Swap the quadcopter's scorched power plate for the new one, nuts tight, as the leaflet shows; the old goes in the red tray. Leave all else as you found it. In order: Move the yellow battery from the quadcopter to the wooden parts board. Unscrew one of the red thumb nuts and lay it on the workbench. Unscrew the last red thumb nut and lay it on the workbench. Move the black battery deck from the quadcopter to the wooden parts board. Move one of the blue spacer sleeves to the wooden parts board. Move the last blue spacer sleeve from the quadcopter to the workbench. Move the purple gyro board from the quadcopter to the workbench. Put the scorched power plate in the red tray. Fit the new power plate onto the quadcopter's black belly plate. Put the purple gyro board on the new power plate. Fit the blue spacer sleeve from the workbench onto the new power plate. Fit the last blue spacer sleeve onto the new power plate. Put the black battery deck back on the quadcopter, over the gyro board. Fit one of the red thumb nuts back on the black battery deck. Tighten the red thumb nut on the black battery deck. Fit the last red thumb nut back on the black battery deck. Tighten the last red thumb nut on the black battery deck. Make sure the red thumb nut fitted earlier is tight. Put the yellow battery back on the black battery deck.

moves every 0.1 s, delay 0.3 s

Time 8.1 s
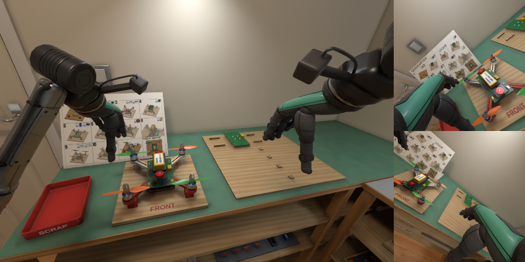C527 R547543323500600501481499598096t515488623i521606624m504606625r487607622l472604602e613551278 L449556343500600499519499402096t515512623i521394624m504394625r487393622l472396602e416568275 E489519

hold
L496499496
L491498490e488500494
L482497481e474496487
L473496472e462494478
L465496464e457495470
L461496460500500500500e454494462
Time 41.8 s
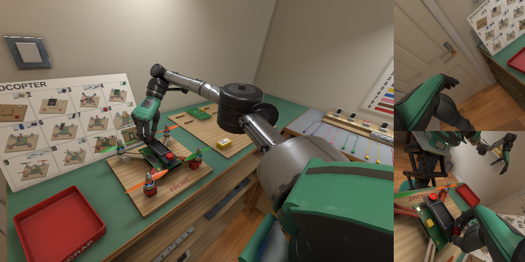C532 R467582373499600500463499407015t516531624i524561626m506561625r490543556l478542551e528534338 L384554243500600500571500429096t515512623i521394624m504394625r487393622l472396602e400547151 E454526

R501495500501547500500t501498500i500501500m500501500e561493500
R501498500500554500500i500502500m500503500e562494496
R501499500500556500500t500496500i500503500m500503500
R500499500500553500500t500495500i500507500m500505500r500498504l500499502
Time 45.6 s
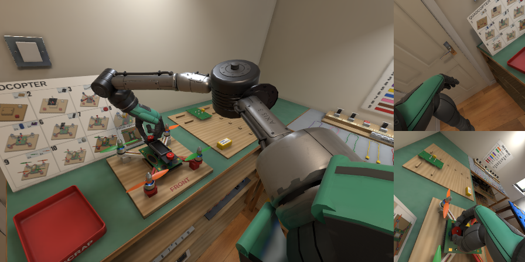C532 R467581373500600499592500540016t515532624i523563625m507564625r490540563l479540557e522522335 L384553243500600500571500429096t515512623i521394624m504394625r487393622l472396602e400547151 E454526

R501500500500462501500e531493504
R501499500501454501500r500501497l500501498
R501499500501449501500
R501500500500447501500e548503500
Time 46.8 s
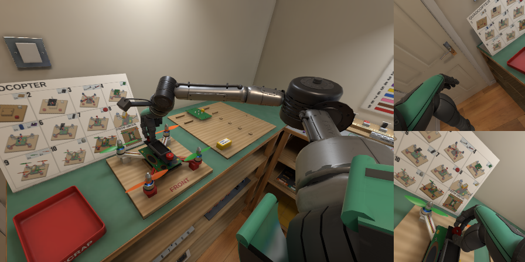C532 R467582373501600500437501578015t515532624i525562625m505563625r490543556l478542551e563526334 L383554243500600500571500429096t515512623i521394624m504394625r487393622l472396602e400547151 E454526

R500499501500456501500
R500500501500453501500
R499500500500449501500
R499500500500447501500
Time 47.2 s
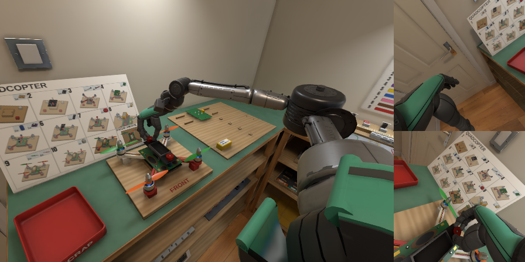C532 R467582373500600500403500522015t515533624i525562625m505563625r490543556l478542551e567529334 L383554243500600500571500429096t515512623i521394624m504394625r487393622l472396602e400547151 E454526

R499500500500446501500
R499500499500449500500
R499500499500455500500
R499500499499465499500
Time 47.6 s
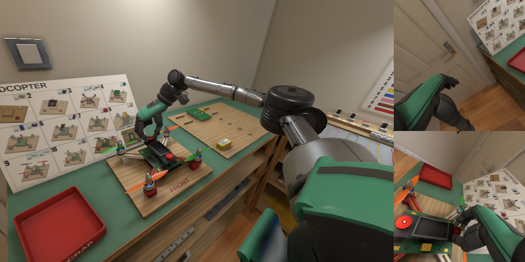C532 R467582374499600500413500451015t515533624i525562625m505563625r490543556l478542551e554532337 L383554243500600500571500429096t515512623i521394624m504394625r487393622l472396602e400547151 E454526

R500500498500475499500
R500500498500484499500
hold
hold
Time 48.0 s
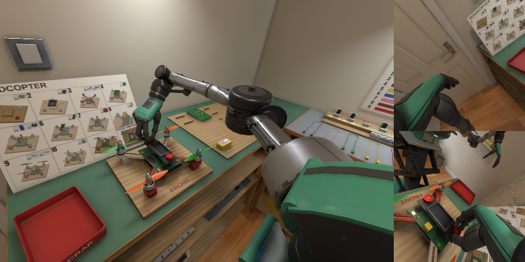C532 R466582374499600499454499411015t515532624i525562625m505562625r490543556l478542551e533534339 L383554243500600500571500429096t515512623i521394624m504394625r487393622l472396602e400547151 E454526

hold
R500497498500507499500t500511497i498495498m501495498e510494502
R500494499500517498500t500501500i500500501m500499500
R500494499501534498500t500499500i500501500m500501500
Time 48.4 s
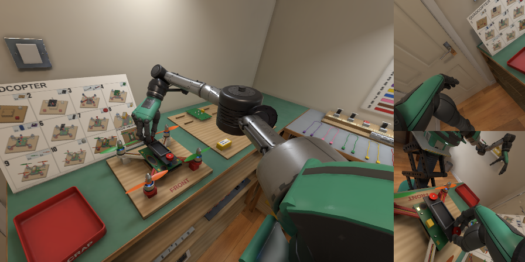C532 R466582374498600499463499407015t515532624i525562625m505562625r490543556l478542551e528535338 L383554243500600500571500429096t515512623i521394624m504394625r487393622l472396602e400547151 E454526

R501494499501548499500t501499500i500502500m499501500
R502498499500554500500t501498499i500502499m500503500e565496495
R502499500500555500500t500497500i500503500m500504500
R501500500500553500500t500494500i500505500m500505500r500498504l500499503
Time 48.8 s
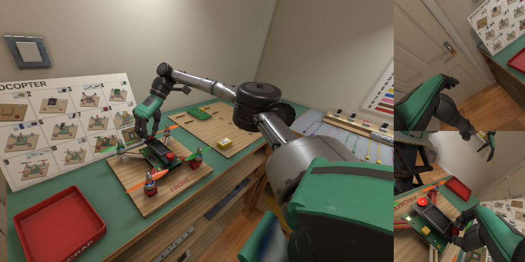C532 R467580374500600500433500426017t515531625i525563626m505562625r490543556l478542551e538532339 L384553243500600500571500429096t515512623i521394624m504394625r487393622l472396602e400547151 E454526

R500500499500550500500m501504500r500499503
R500500499500547500500i499503500r500498507l501498506e526494492
R500500500500545500500r500499504l500499504
R500500500501545500500r500500504l500500503
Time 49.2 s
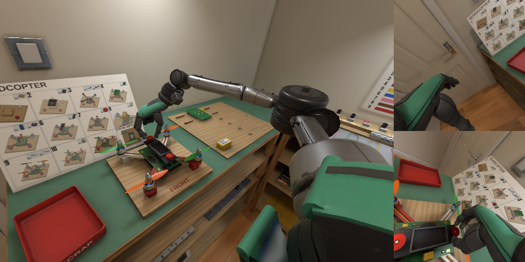C532 R467580374500600499400500494026t515526624i525567625m505568625r490542558l478541552e560531336 L383554243500600500571500429096t515512623i521394624m504394625r487393622l472396602e400547151 E454526

R500500500501547499500r500500502l500500502
R500500500500548499500r500500502
R500500501500551499500e476488506
R500500501500554498500r500500502l501500501
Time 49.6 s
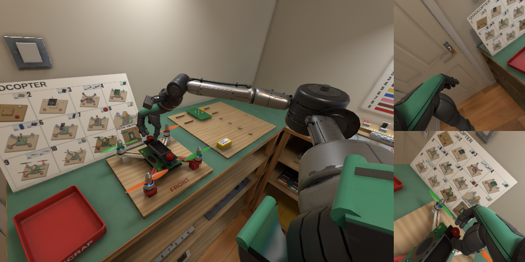C532 R467580373499600499418500557030t515524624i524569625m506569625r490541563l478540557e568529333 L384554243500600500571500429096t515512623i521394624m504394625r487393622l472396602e400547151 E454526

R500500501501556498500r500499501e454484508
R500501500500556498500r500499501
R500500501500556498500l500499501e447490503
R500501500500556497500
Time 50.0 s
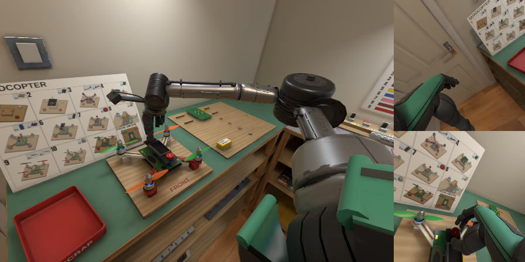C532 R467580373498600499479501598030t515524624i524569625m506569625r490541565l478540559e560525335 L383554243500600500571500429096t515512623i521394624m504394625r487393622l472396602e400547151 E454526

R500500500500556497500e446498497
R499499499499554498500
R500502499499543498500e462504494
R501507499499528498500e473503495
